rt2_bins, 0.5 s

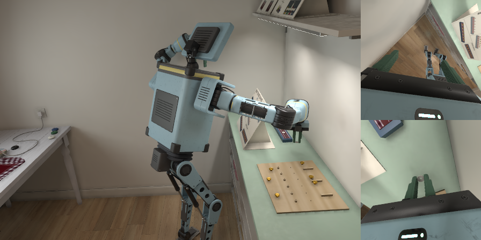R 466 -432 873, 0 0 -100, 64 -77 0, 17. L 380 338 1248, 0 0 -100, 0 -100 0, 110. Base. Camera -856 -1346 1670, 48 79 -37, 83 -55 -10

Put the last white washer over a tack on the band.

0 128 128 127 128 128 128 227 128 128 128 128 128 128 0 135 145 165
